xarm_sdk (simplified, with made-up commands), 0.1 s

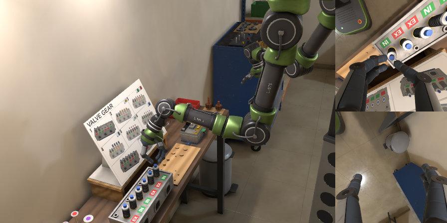R 559 -414 960, 27 -10 -96, 96 -1 27, 126, tips 0 -75 146, 12 74 147, -12 74 147. L 462 468 1007, 0 0 -100, 38 93 0, 13, tips 0 14 145, 12 -16 146, -12 -15 147. Base. Camera -413 1164 1867, 64 -58 -50, -70 -71 -8
right.set_servo_cartesian([559.3, -414.0, 959.7, 164.3, 5.2, 88.0])
right.set_gripper_position(850)
right.move_thumb(0.0, -74.8, 145.6)
right.move_index(11.5, 73.6, 146.7)
right.move_middle(-11.5, 73.6, 146.7)
left.set_servo_cartesian([461.7, 467.7, 1007.1, 179.9, -0.3, 157.8])
left.set_gripper_position(88)
left.move_thumb(0.0, 14.3, 145.3)
left.move_index(11.5, -16.3, 146.3)
left.move_middle(-11.5, -15.4, 146.6)
base.move(0.0, 0.0, 0.0)

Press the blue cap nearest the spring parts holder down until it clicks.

right.set_servo_cartesian([559.4, -413.8, 959.3, 164.3, 5.2, 88.1])
left.set_servo_cartesian([462.4, 468.6, 1006.9, 179.9, -0.3, 157.8])
left.set_gripper_position(106)
left.move_thumb(0.0, 16.8, 144.9)
left.move_index(11.5, -16.5, 146.3)
left.move_middle(-11.5, -15.6, 146.8)
base.move(0.0, 0.2, 0.0)
